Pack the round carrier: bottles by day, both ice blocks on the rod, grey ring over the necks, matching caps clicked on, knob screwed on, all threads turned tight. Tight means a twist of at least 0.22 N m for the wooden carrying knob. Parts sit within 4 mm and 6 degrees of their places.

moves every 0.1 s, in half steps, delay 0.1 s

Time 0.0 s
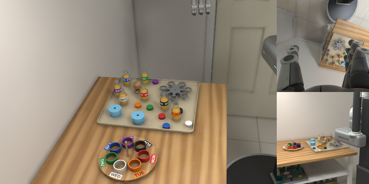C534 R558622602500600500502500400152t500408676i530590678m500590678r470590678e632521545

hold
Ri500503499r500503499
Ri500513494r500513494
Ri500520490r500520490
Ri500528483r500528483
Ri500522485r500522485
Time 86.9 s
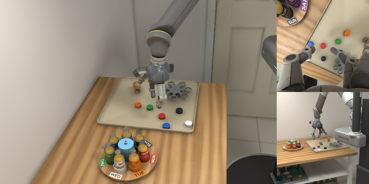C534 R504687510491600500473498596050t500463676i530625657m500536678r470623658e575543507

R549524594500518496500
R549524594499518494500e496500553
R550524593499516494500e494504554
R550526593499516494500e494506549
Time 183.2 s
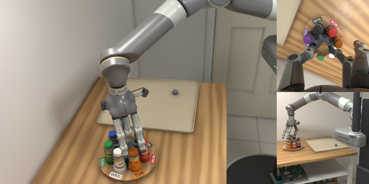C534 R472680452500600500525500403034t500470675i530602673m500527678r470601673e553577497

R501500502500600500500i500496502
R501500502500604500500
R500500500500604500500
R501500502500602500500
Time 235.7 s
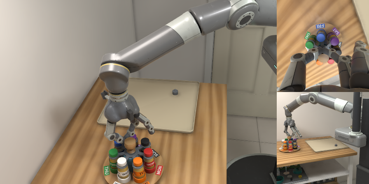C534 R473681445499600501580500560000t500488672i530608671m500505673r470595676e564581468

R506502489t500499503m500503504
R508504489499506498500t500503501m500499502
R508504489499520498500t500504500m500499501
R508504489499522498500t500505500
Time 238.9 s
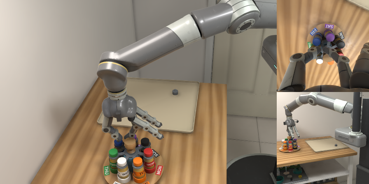C534 R472680447500600501600499503003t500482675i530624658m500509677r470623658e565584466

Rt500516492i500492507m500474485r500492506
Rt500509496i500492506m500483491r500492506
Rt500503499i500492506m500491496r500492505
Rt500497501i500489508m500500501r500492505
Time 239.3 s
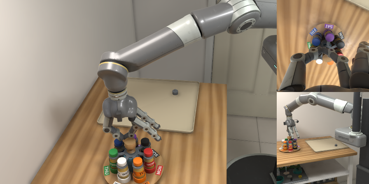C534 R472680447500600501600499503000t500486673i530614666m500504675r470614665e565584466

Rt500495501i500496502m500504501r500492505
Rt500495501i500503498m500504501r500494504
R499500498500500500500t500499500i500506496m500501500r500498502
Rt500509496m500487493r500502499
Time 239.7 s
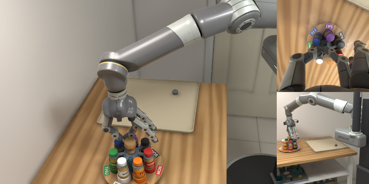C534 R472680447500600501600500503000t500482674i530606671m500506676r470605671e565584466

Rt500518492i500503498m500475485r500501500
Rt500518492i500499501m500474485r500496502
Ri500497502m500476486r500494503
R500500500t500515493i500497502m500477486
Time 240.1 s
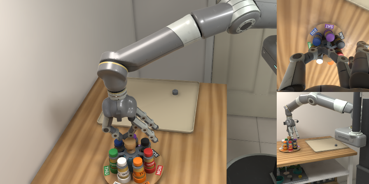C534 R472680447500600501600500503000t500485673i530612668m500503674r470605672e565584466

Rt500514492m500478486r500494503
Rt500513492i500499501r500495502
Ri500498501m500479486
Rt500512493i500499501m500480487r500497501
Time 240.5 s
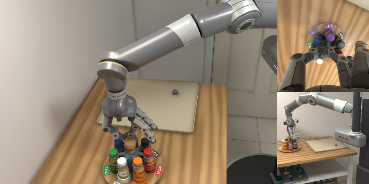C534 R472680447500600501600500503000t500486672i530609670m500503674r470597675e565584466

R502500495t500507495i500503498m500487491r500503499
R504502489t500492500i500510493m500509500r500515492
R505502487t500477503i500516488m500532506r500520488
Rt500473504i500511491m500539507r500523484
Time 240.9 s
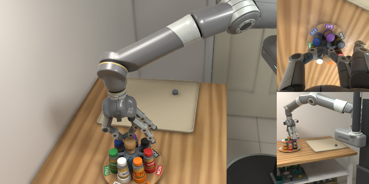C534 R472680447500600502600500503000t500483671i530609670m500502672r470600674e565584466

R508502485497500499500t500480503i500509493m500539507r500517487
R510504480t500491501m500529503r500511492
R507502481i500505496r500504497
R503502492498500501500t500501501i500505496m500500499r500501499
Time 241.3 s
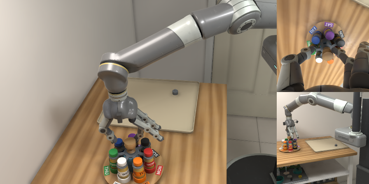C534 R473681444501600500600499503059t500460675i530618663m500542679r470624658e565584465

R501502497498486501500i500505496m500491499
R500500500500464500500t500502500m500489499
R500498500500438500500t500502500m500492500
R501498502500414500500t500502500m500494500
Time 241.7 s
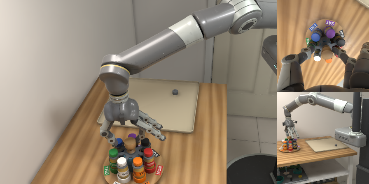C534 R473681443500600500599500516056t500461676i530623658m500540678r470624657e565583465

R499500503500402500500m500495500
R500500500500398500500t500502500m500498500
R500500500500396500500
R500498500499398498500
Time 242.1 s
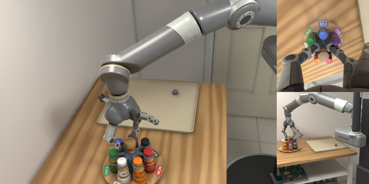C534 R473681443500600501563500577048t500463675i530625657m500534678r470624657e564581469

R500498500499398498500
R502500499498398501500
R502502499498398501500
R503500501500398500500t500502500
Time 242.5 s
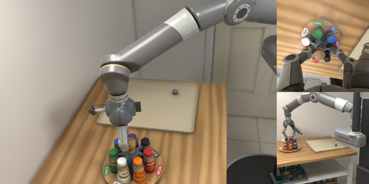C534 R473681443500600500488500599048t500462676i530625657m500534678r470624657e562579473

R501500506502398499500t500505500
R499500512502398499500t500507500
R497500512500396500500t500509499
R495500513500396500500t500511499
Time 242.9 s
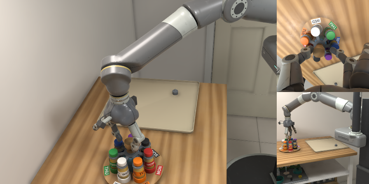C534 R474681441500600500421500562053t500458677i530625657m500534678r470624657e560579477

R493500514500398500500t500513498
R492500511500398500500t500514498
R494498505500396500500t500514498
R495498503500398500500t500512498
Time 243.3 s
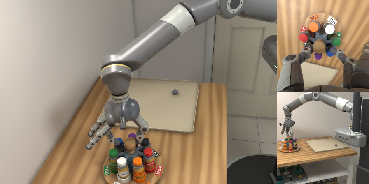C534 R474681443501600500401501486049t500461677i530625657m500534678r470624657e558578482

R498500496500398500500t500509498
R501500497500398500500t500505498
R502500499500398500500t500498500
R500500500500398500500t500494501
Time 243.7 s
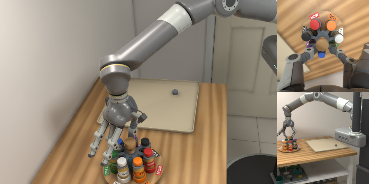C534 R473681443500600500441500419038t500472675i530625657m500534678r470624657e556579486

R500500500500398500500t500492501
R500500500500402500500t500494501
R501500502500404500500
R502502504499402498500m500497499
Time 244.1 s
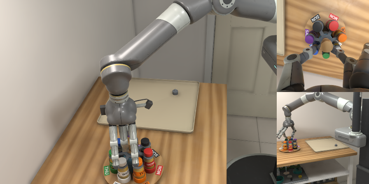C534 R473681443500600500515500401046t500466675i530625657m500536679r470624657e555580489

R501502506499402498500
R499500507500402500500m500491498
R498500510501410502500m500489498
R496500511501428502500m500486498
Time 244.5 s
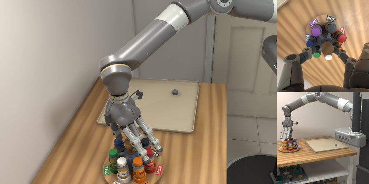C534 R474681442501600499579499439054t500465676i530625657m500542679r470624657e553581492

R494500507500452500500m500485498
R494500507500478500500m500483497
Rm500482497
Rm500482496
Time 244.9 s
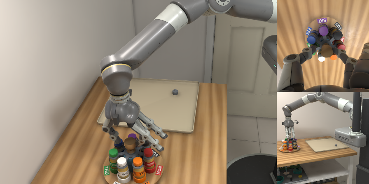C534 R474681442501600499597499474052t500465676i530625657m500540679r470624657e553581494

Rm500481496
R490496507t500498500m500483496
R490486507m500482496
R492474506t500498500
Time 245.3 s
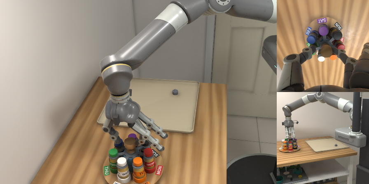C534 R475681442501600499597499474052t500464676i530625657m500539679r470624657e553581494

R495458503m500481495
R501458497502502504500m500480495
R507476492
R515496489m500501501
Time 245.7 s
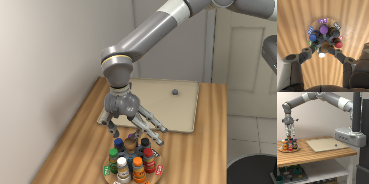C534 R475674442499600500596501474037t500463676i530625657m500523675r470624657e554577494

Rm500512503
Rm500514503
hold
hold
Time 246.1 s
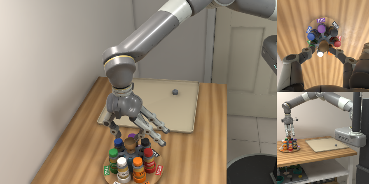C534 R476674441499600500596501473046t500463676i530625657m500533677r470624657e555575493

R504506498500498500500m500502501
R505516497
R504524498
R502526499
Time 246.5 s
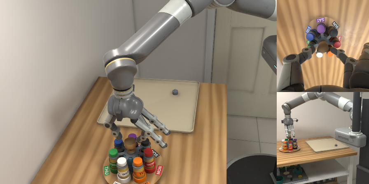C534 R477676441499600500597501474050t500463676i530625657m500536678r470624657e555576493

R500524500
R501520502
hold
R499502503
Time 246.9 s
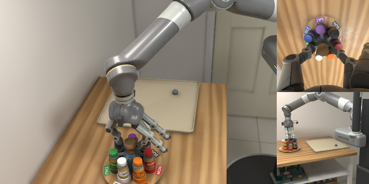C534 R477681441500600501597501474050t500463676i530625657m500536678r470624657e554578493

hold
hold
R501500497t500504500m500495500
Rt500505500
Rt500505500m500494500
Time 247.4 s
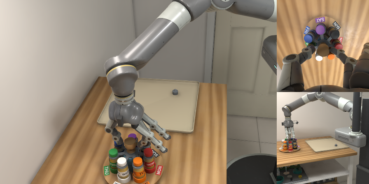C534 R477681441499600500597501474048t500463676i530625657m500535678r470624657e554578493

Rt500505500m500494500
Rt500505500m500495500
Rt500505500m500499500
Rt500504499i500499501m500493498r500499501
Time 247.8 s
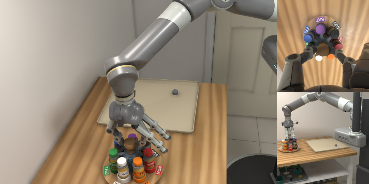C534 R477681441499600500597501474037t500469676i530625657m500529679r470624657e554578493

Rt500512496i500495504m500479493r500496503
Rt500520493i500493506m500467487r500494505
Rt500522492i500493506m500464485r500492506
R498498501500504500500t500523492i500492506m500464485r500492506
R498498501500520500500i500492506r500492506
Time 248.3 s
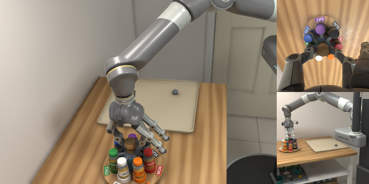C534 R477681441499600500597501474033t500471676i530619662m500527678r470619661e554578493

R500498500500540500500i500492506r500492505
R500498500500550500500i500492505r500492505
R498500501500550500500i500492505r500492505
R501500502500550500500e500500500
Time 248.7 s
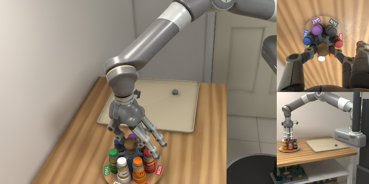C534 R477681440500600501587500451033t500471676i530609669m500527678r470609668e554578492

R500500504500550500500i500494503r500494504
R503500507500538500500r500494504
R503500505501526502500i500496502r500493504
R500500504501520502500i500495502r500493504
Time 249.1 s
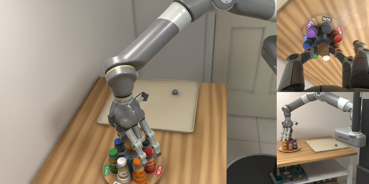C534 R477681440500600500567500426033t500471676i530601673m500527678r470602673e555578491

R500500500500498500500
hold
Ri500497501
hold
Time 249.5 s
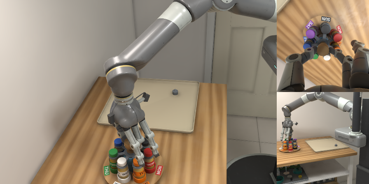C534 R477681440500600500565500424033t500471676i530596675m500527678r470595676e555578491

hold
R501500502500514500500
R501500502500526500500
R501500502500532500500
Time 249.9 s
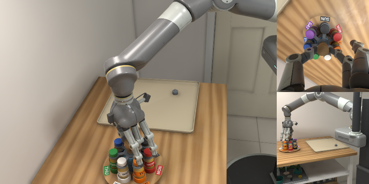C534 R477681440500600500559500420033t500471676i530594676m500527678r470595676e555578491

R504500503500532500500
R504500503500520500500
hold
hold
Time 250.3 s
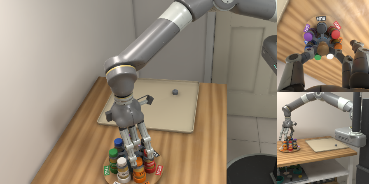C534 R477681440500600500546500411033t500471676i530594676m500527678r470595676e555577490

R503500501502504499500t500511496m500481494
Rt500499500m500499500
Rt500498500m500501500
Rt500498500m500503500
